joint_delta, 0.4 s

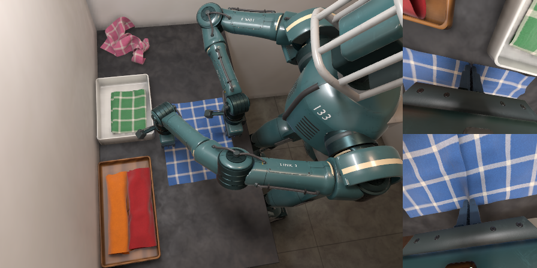R joints 76 32 -107 129 65 -80 99, 275 -87 17, 0 -1 -100, 4 -100 1, 3. L joints 87 -11 -118 51 -74 68 62, 503 -79 16, -1 1 -100, 4 -100 -1, 2. Torso joints 324. Camera 511 372 1063, -12 -40 -91, -99 15 6

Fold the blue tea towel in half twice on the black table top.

R519503520521525480508501 L522512514519511516501498
